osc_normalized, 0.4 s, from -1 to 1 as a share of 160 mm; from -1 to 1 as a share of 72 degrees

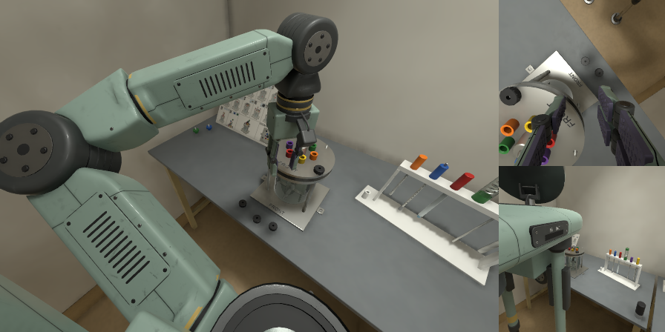R 560 74 1043, 0 0 -100, -54 84 0, 40. Base. Head 22 45. Camera 232 30 1351, 66 26 -70, 37 -93 0

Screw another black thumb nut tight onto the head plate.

[-0.123, 0.240, -0.384, -0.003, -0.003, 0.340, 0.33, 0.000, 0.000, 0.000, 0.000, 0.000]
